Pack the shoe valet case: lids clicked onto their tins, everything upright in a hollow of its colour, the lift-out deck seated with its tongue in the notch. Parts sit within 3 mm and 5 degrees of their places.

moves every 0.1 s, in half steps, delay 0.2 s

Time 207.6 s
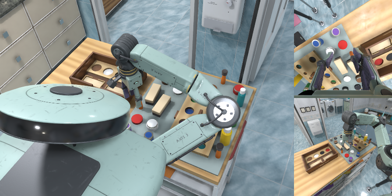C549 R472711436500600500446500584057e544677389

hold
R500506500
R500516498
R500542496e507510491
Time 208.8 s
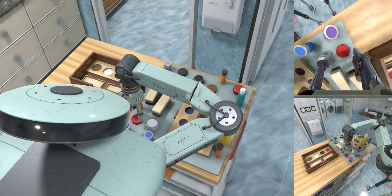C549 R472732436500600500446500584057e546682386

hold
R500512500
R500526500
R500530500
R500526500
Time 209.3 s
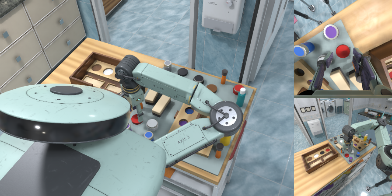C549 R472734436500600500446500584057e547683386

R500518498
R500512500
hold
hold
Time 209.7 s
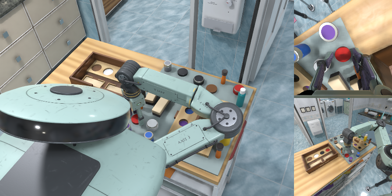C549 R472739436500600500446500584057e547685386

R500500500
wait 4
R500502498
hold
hold
hold
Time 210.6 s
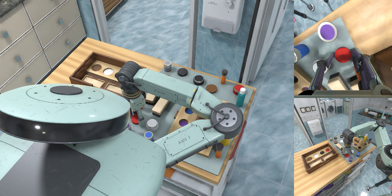C549 R472740436500600500446500584057e547685386

R500500500500500500460
R500500500500500500460
R500500500500500500460
R500500500500500500460
R500500500500500500490
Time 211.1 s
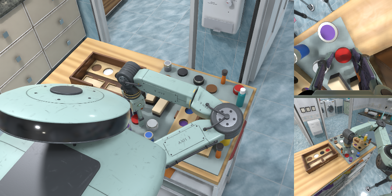C549 R472740436500600500446500584048e547685386

R500500500500500500490
R500500500500500500490
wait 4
R500482500
R500460500
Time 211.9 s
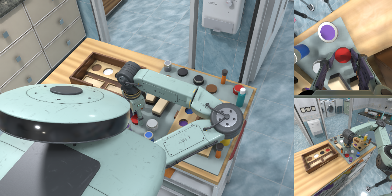C549 R472740436500600500446500584046e547685386

R502428500
R506406501
R525406507500506500500
R550422515500514500500
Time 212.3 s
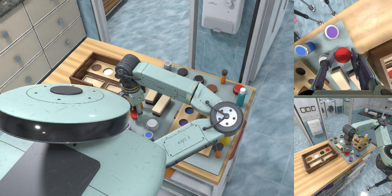C549 R472726436500600500446500584046e546680385

R583450523498524500500
R610470532498530500500
R623488535500532500500e510498443
R625500534500534498500e501478439
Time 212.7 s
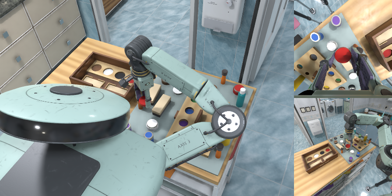C549 R489714440499600500460500592046e547678376

R627506534502534498500e501484452
R625508534502534498500
R627508534502534498500
R629510534500534498500
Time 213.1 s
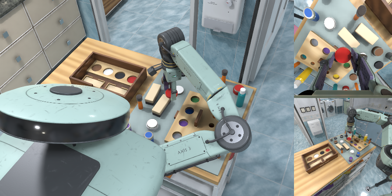C549 R514714448499600500483500599046e548676367

R622510533500534498500
R627510534500534496500
R625510534502534496500
R623510535502534498500
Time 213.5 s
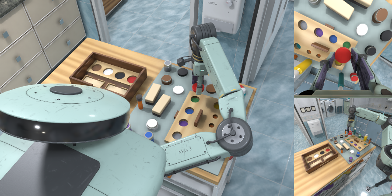C549 R541716455499600499508501600046e549678368

R625512536502534498500
R625516534502532496500
R614518531500530496500
R596518528500526496500
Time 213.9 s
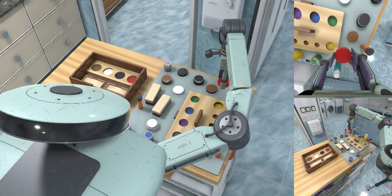C549 R568718462498600500532501595046e548680377

R569518520500520496500
R542516511502512496500
R519510506
R506504501
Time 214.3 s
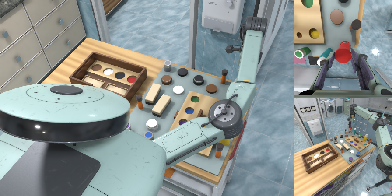C549 R583722466499600500546501589046e546682386

hold
hold
R494518505
R489534509
R487542510
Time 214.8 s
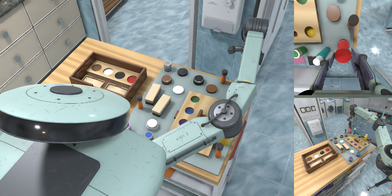C549 R583722466500600500546500589046e547683386

R489538507
R494532503
R498526500
R498522500
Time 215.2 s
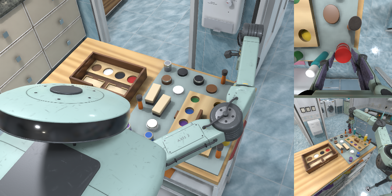C549 R581731468500600500546500589046e548687385

R498518502
R500514500
R500512500
R502512500
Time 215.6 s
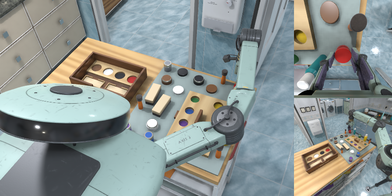C549 R581735468500600500546500589046e548689385

R500516500
R500518500
R502518500
R502518500498500502500
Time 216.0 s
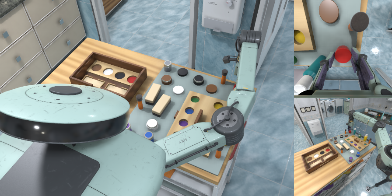C549 R581736468501600501546499589047e549689384

hold
hold
R500516500
R500512500
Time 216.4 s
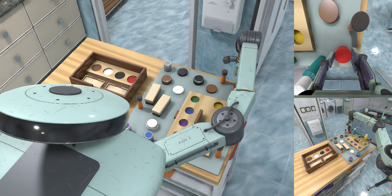C549 R581736468500600500546500589047e549689385

R500498500
R500476500
R498432500
R488398501
R461398508
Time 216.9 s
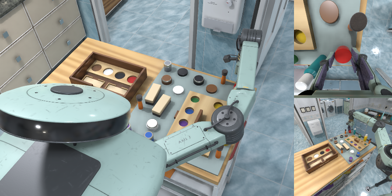C549 R581730468500600500546500589046e548686386

R431416516
R402438523
R384460525
R376476526
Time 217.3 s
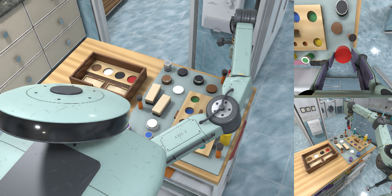C549 R567712471500600500546500589046e544676387

R374488526
R372496526
R374502526
R372506526
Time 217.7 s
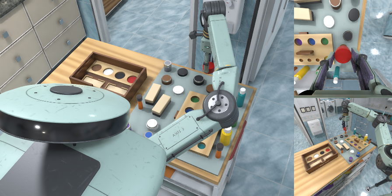C549 R541708477501600500546500589046e542673390

R370506529
R374508526
R374510526
R374512526
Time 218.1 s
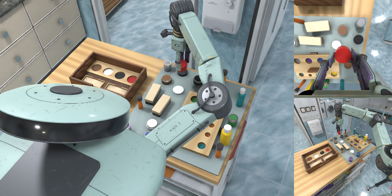C549 R513710482500600500546500589046e537671398

R372512528
R374516526
R376520526
R386526523
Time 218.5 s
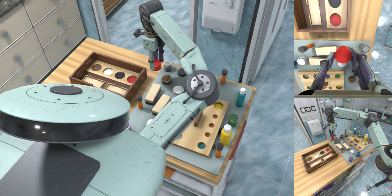C549 R487713488500600500546500589046e529670410

R408530520
R439532513
R467528508
R490514503
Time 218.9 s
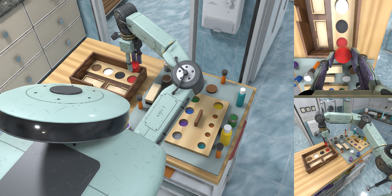C549 R466719492500600500546500589046e520671421

R498504500
hold
hold
R500518500
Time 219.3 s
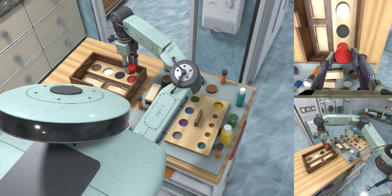C549 R465721493500600500546500589046e520672421

R500536498
R502546498
R502542500
R500534500
R500528500
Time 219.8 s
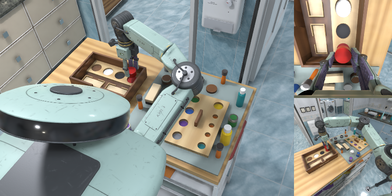C549 R465728492500600500546500589046e521676422

R500522500
R500518500
R500512500
R502508500
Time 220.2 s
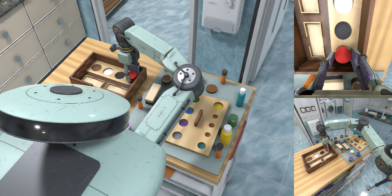C549 R465734492500600500546500589046e522678422

hold
R500500500
hold
hold
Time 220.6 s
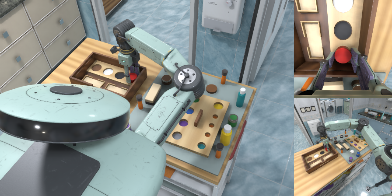C549 R465735492500600500546500589046e522679422

R500500500500500500510
hold
hold
hold
hold
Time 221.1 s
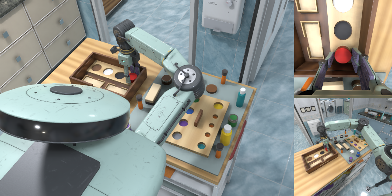C549 R465735492500600500546500589056e522679422

hold
R500482500
R502462498
R513436494500506500500
R533422488500512500500
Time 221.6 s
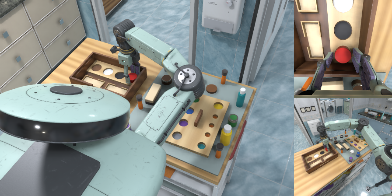C549 R465733492500600500546500589057e522677422

R564434477500524500500
R589464466500534500500
R610496459498544500500
R616520457498546500500e564526428
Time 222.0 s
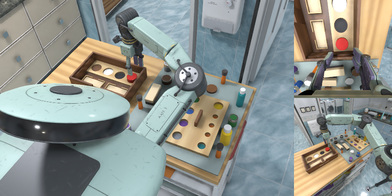C549 R475719489500600501557500582057e527670413

R618534457498546500500e562536429
R616540459500544500500e554528426
R606542460500542498500e543520431
R591542466498536498500e532518442
